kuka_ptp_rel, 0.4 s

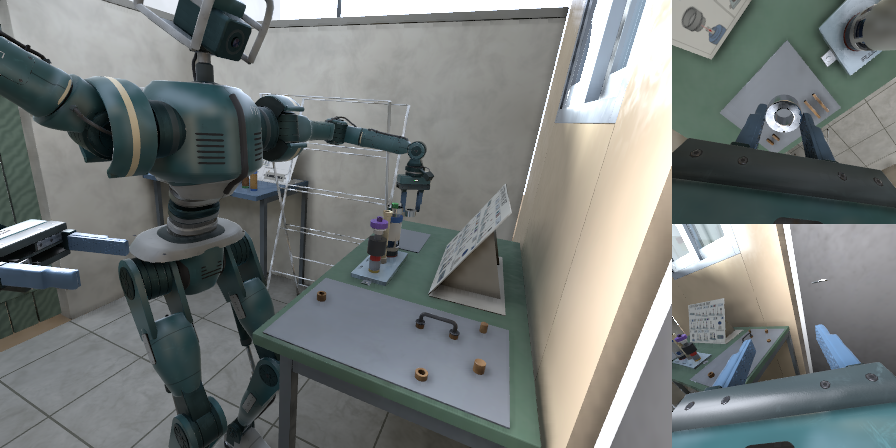R joints -9 128 -64 130 71 76 3, 319 -362 266, 82 57 -4, 57 -82 0, 80. L joints 99 101 -106 83 90 -81 -64, 295 647 136, 2 0 -100, -72 -70 -2, 44. Torso joints 404. Base. Camera 766 -505 458, -54 78 -31, 81 59 7

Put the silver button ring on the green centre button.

R: PTP_REL {A1 0.02, A2 0.06, A3 -0.02, A4 0.02, A5 0.00, A6 0.02, A7 0.03}
L: PTP_REL {A1 1.12, A2 2.32, A3 9.06, A4 16.00, A5 -1.13, A6 -10.36, A7 13.19}
L: GRIP(34.3)
